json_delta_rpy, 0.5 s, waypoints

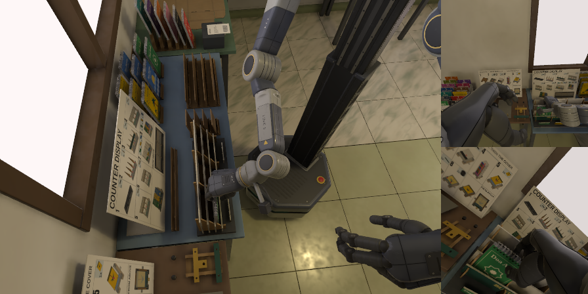R 597 12 948, 14 -13 -98, 77 -60 19, 9, tips 16 29 124, 16 64 125, 6 43 69, -10 40 61, -21 39 55. L 531 308 1286, -13 -55 -83, -93 34 -9, 57, tips 15 -11 124, 24 -82 125, 6 -83 125, -10 -40 66, -22 -39 60. Base. Camera 768 221 1750, -33 -36 -87, -72 69 -1

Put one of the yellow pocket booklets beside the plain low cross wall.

{"right": {"position": {"x": -6.7, "y": -32.8, "z": 73.7}, "rotation": {"roll": -0.4, "pitch": -0.6, "yaw": 0.0}, "thumb": {"thumb_x": -0.8, "thumb_y": -0.6, "thumb_z": 0.0}, "index": {"index_x": -1.0, "index_y": 0.9, "index_z": 0.0}, "middle": {"middle_x": 0.0, "middle_y": -0.6, "middle_z": 3.8}, "ring": {"ring_x": -0.1, "ring_y": 0.1, "ring_z": 3.9}, "little": {"little_x": 0.0, "little_y": 0.1, "little_z": 2.6}}, "left": {"position": {"x": 0.0, "y": -0.1, "z": 0.0}, "thumb": {"thumb_x": 0.0, "thumb_y": -0.1, "thumb_z": 0.0}, "middle": {"middle_x": -0.2, "middle_y": -0.3, "middle_z": 0.1}, "little": {"little_x": 0.0, "little_y": 0.0, "little_z": -0.2}}, "base": {"forward": 0.0, "left": 0.2, "turn_left": 0.0}}
